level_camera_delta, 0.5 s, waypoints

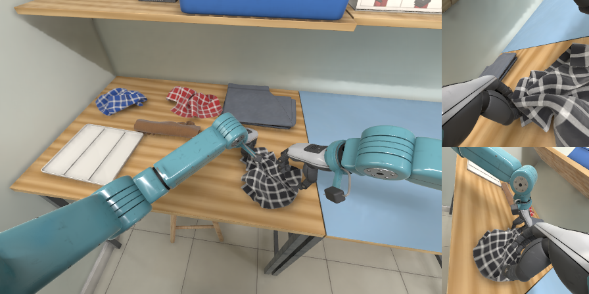R 184 432 277, 0 100 0, -53 0 85, 41, tips 15 19 124, 21 75 125, 4 75 125. L 88 527 431, 1 100 2, -51 2 -86, 0, tips 16 -42 122, 21 -56 125, 4 -55 124. Base. Head 9 49. Camera 1324, 0 75 66, 100 0 0

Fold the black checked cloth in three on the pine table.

R500500500500502500501t500500500i500500500m500500500 L479475505500501500500t501486494i499510496m500503498 B501500500
